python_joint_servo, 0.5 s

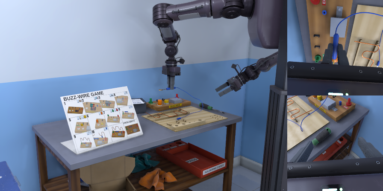R joints 64 11 -113 71 -6 14 60, 448 186 88, 1 84 -55, 100 -1 0, 110. L joints 60 77 -82 89 -69 -6 49, 411 468 119, -1 0 -100, -78 -62 1, 11. Torso joints 740. Base. Camera -1231 496 459, 97 8 -23, 8 -100 0
right.servo_j([1.109, 0.188, -1.974, 1.239, -0.105, 0.240, 1.051])
right.gripper.move(0.110)
left.servo_j([1.046, 1.342, -1.429, 1.550, -1.199, -0.105, 0.850])
left.gripper.move(0.011)
torso.move(0.740)
base.move(0.000, 0.000, 0.000)

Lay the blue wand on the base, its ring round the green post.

right.servo_j([1.109, 0.190, -1.974, 1.243, -0.104, 0.239, 1.051])
left.servo_j([1.008, 1.179, -1.452, 1.150, -1.110, -0.026, 0.622])
left.gripper.move(0.010)
